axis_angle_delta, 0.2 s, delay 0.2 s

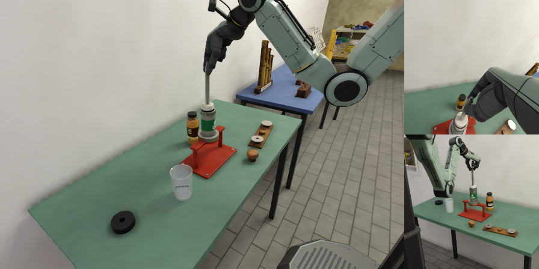R 624 224 1202, 18 29 -94, 84 -54 0, 3, tips 20 39 148, 22 68 150, 8 55 76, -13 51 68. Camera 94 780 1401, 61 -60 -52, -71 -70 -3

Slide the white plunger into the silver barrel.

position: 0.0 0.1 -0.3; gripper: 0.0; thumb: 0.1 1.2 -0.4; index: 0.2 -1.1 -0.4; middle: 0.0 -0.1 0.0; ring: 0.0 -0.1 0.0
